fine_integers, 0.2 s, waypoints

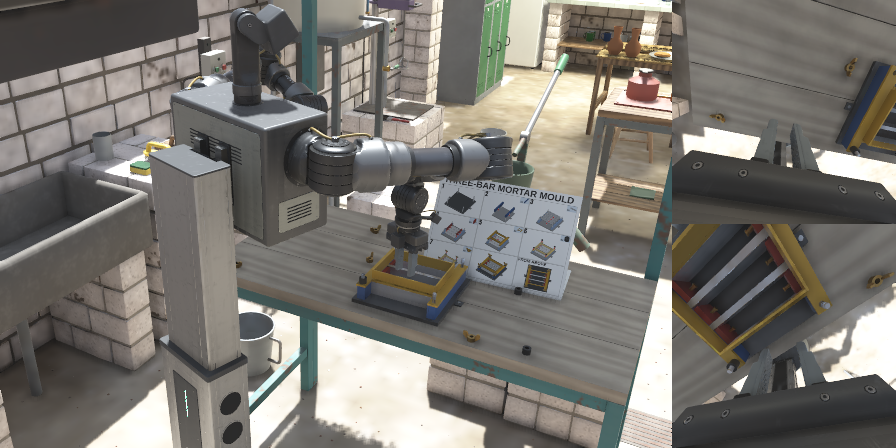R 411 -182 1002, 0 1 -100, -8 -100 -1, 36. L 399 199 1073, 0 0 -100, 31 -95 0, 20. Base. Camera -877 -1258 1933, 62 65 -43, 73 -69 1
41115,-18236,100184,-31330,1220,-24,3554,39924,19860,107306,-31016,-4937,-11,1974,0,0,0

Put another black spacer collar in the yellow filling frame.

42537,-23407,100257,-31359,1221,-12,3554,39905,19879,107314,-31013,-4935,-16,1974,0,0,2
